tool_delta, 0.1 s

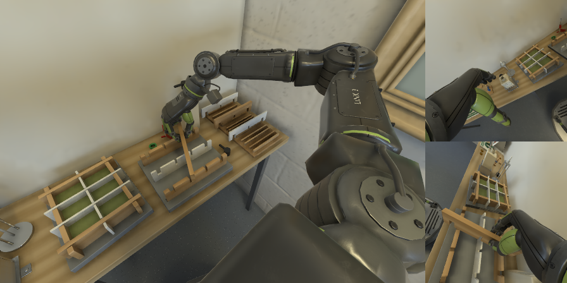R -97 419 411, 3 100 -4, -95 2 -30, 7, tips 15 31 124, 24 53 125, 6 53 125, -10 42 56, -22 42 51. L -346 165 -77, 0 100 0, 66 0 -75, 96, tips 15 12 123, 21 -106 124, 4 -106 125, -13 -107 122, -28 -104 102. Base. Head -41 47. Camera 1341, 0 73 68, 100 0 0

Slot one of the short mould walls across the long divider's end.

R504547497500500481493t500513496i499494497m500494497r500500500l501500500 L500500500 B500500500
